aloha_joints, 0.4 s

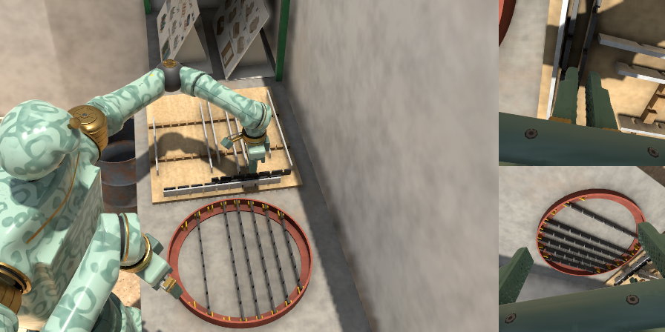R joints 131 47 -84 120 156 -106 49, 370 -129 311, 10 26 -96, -89 45 3, 110. L joints 90 69 -84 97 121 -107 82, 480 416 65, 0 0 -100, -35 94 0, 10. Torso joints 301. Base. Camera 612 -595 1176, -9 67 -74, 98 17 3
[1.578, 1.211, -1.468, 1.694, 2.112, -1.870, 1.433, 0.09, 2.288, 0.817, -1.463, 2.091, 2.724, -1.852, 0.853, 1.00, 0.301, 0.000, 0.000, 0.000]

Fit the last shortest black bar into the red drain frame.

[1.566, 1.206, -1.469, 1.686, 2.100, -1.855, 1.430, 0.09, 2.287, 0.816, -1.463, 2.091, 2.724, -1.851, 0.852, 1.00, 0.301, 0.000, 0.000, 0.000]
